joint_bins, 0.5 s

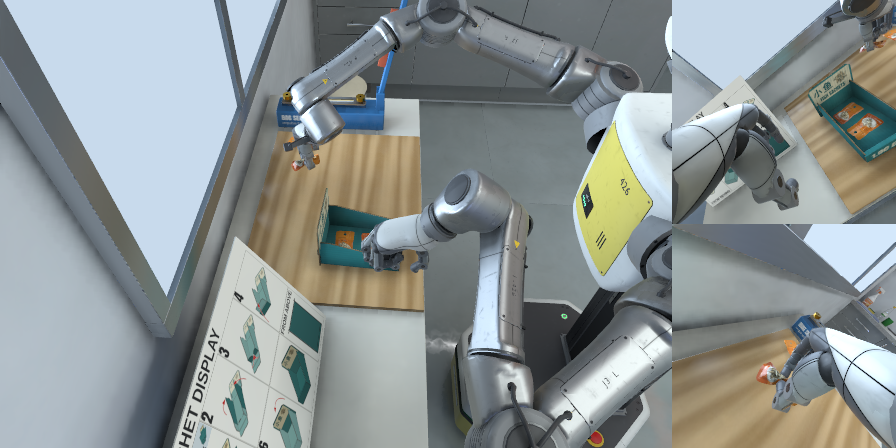R joints 103 43 -116 67 -96 75 -72, 752 -265 70, 1 -3 -100, 45 -89 3, 0, tips 18 39 123, 19 60 123, 7 47 75, -11 44 67. L joints 68 59 -48 143 61 -102 86, 529 142 194, 0 0 -100, -100 7 0, 40, tips 13 -12 129, 16 -89 130, 7 -47 80, -11 -43 72. Torso joints 585. Base. Camera 573 674 932, 7 -64 -76, -100 -8 -3

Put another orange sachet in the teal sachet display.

129 129 128 129 128 128 128 0 128 128 128 128 128 128 127 128 130 128 128 129 128 128 128 128 128 128 128 98 128 128 128 128 128 128 128 128 128 128 128 128 128 128 128 128
